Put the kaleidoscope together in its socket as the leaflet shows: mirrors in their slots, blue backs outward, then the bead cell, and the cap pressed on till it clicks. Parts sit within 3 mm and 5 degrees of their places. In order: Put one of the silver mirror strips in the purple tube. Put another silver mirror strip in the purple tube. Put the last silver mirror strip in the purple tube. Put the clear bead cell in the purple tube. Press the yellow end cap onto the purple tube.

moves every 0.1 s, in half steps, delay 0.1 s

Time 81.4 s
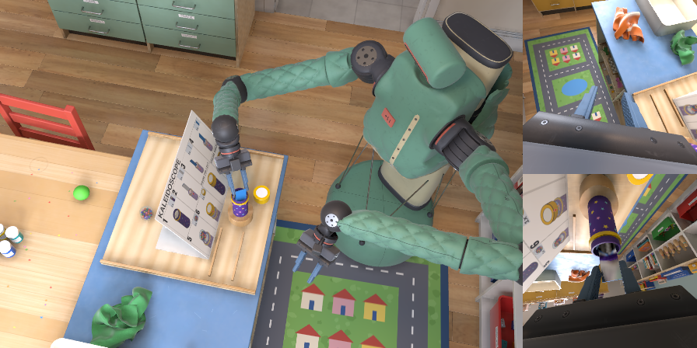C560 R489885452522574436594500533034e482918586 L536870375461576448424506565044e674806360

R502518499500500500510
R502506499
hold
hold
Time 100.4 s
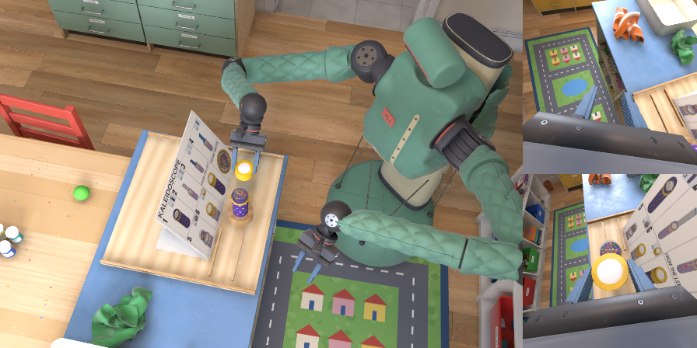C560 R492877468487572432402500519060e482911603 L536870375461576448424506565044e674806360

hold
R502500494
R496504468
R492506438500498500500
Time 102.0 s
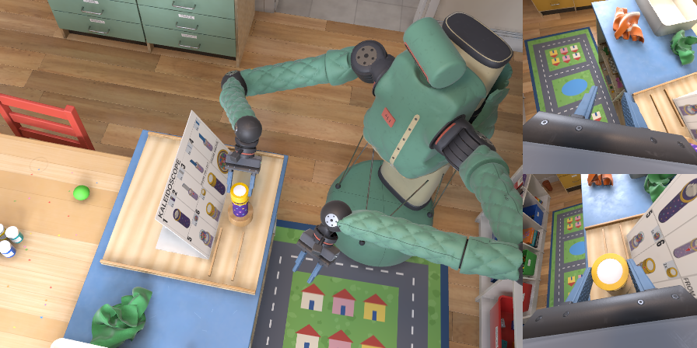C560 R488886451487572431402500518060e482916590 L536870375461576448424506565044e674806360

hold
hold
hold
R502504499
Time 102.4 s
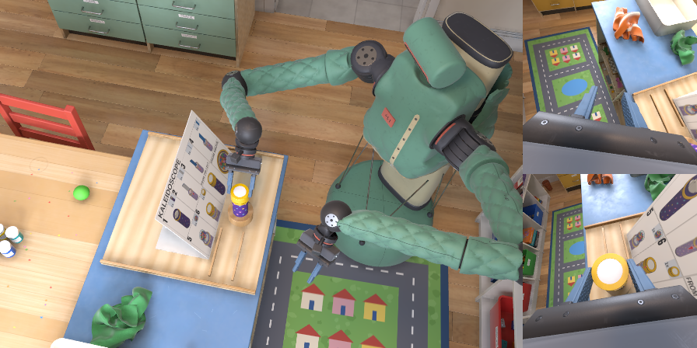C560 R488888451487572431402500518060e482917591 L536870375461576448424506565044e674806360

R502508499
R502510499
R502510501
R502514499
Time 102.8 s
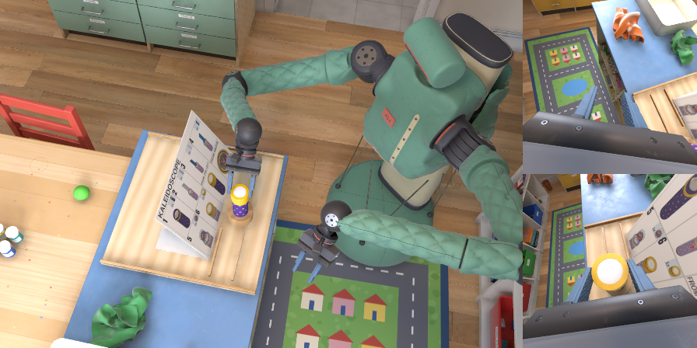C560 R488889451487571431402500518060e482917591 L536870375461576448424506565044e674806360

R502518499
hold
hold
hold
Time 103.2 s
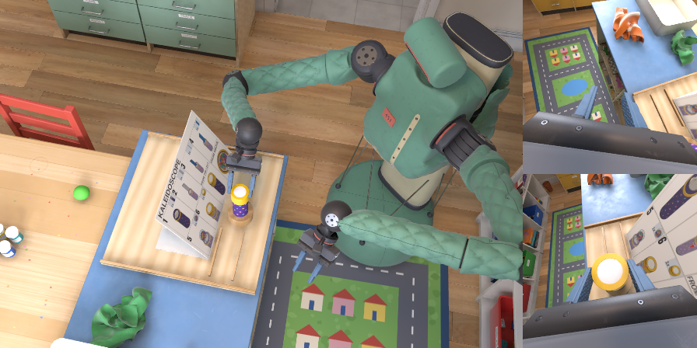C560 R489889452487571431402499518060e483918592 L536870375461576448424506565044e674806360

R501508496
R501500496
R503494497
R503488497
R504488499
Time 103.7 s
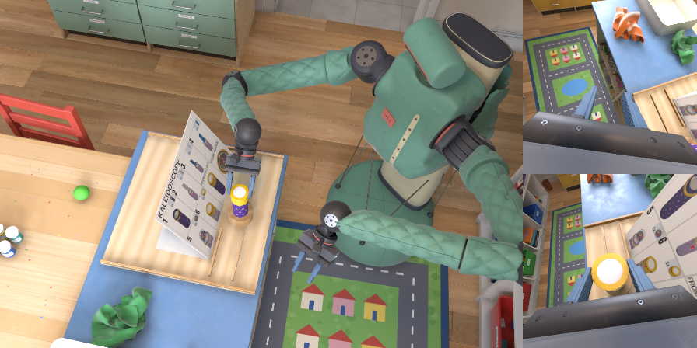C560 R488889451488572432402500518060e482917591 L536870375462576448424506565044e674806360

hold
hold
hold
R502502501
R502506499
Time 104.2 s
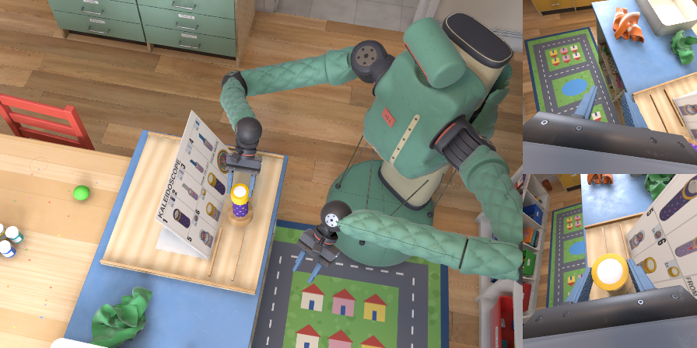C560 R488888451487572431402500518060e482917591 L536870375461576448424506565044e674806360

R502506499
R502504499500500500530
hold
R504500501
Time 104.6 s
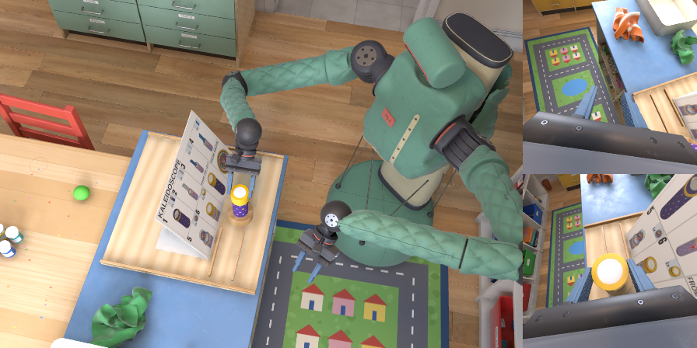C560 R488889451487572432402500518064e482917591 L536870375461576448424506565044e674806360

hold
R502496501
R503480503
R506460510
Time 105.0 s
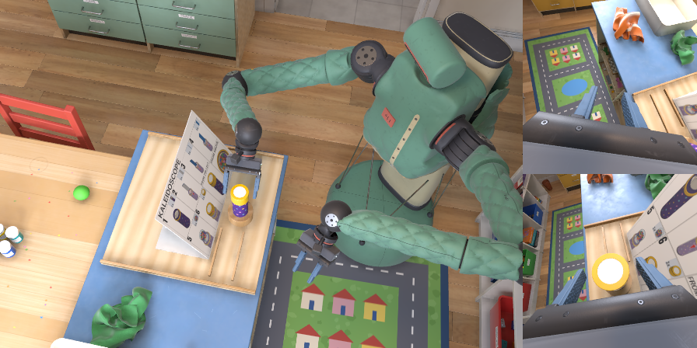C560 R488889451487572431402500518090e482917591 L536870375461576448424506565044e674806360

R508438525
R510422542
R513420559
R516424574
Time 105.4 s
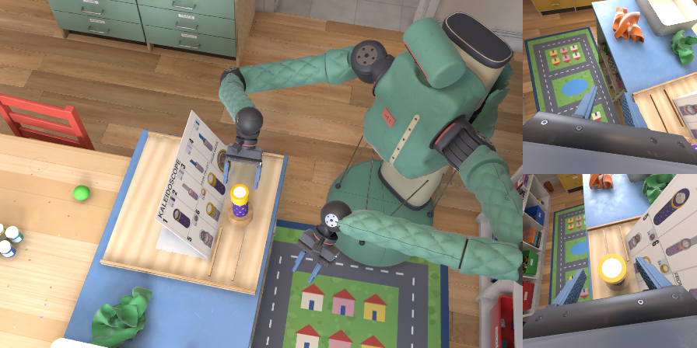C560 R489877456487572431402500518090e480911592 L536870375461576448424506565044e674806360

R519434584
R520440590
R516456572
R513470551
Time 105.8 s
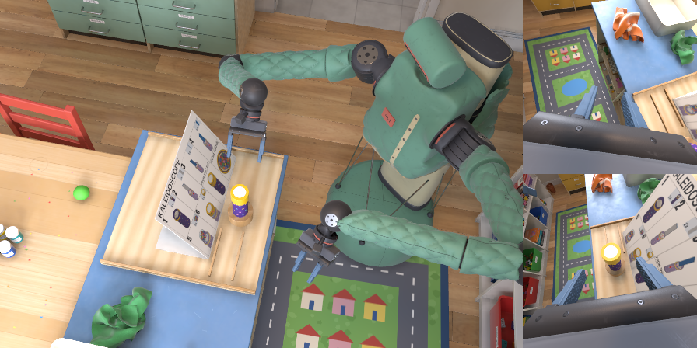C560 R493863474487571431402500518090e479903604 L536870375461576448424506565044e674806360

R508486525
hold
hold
hold
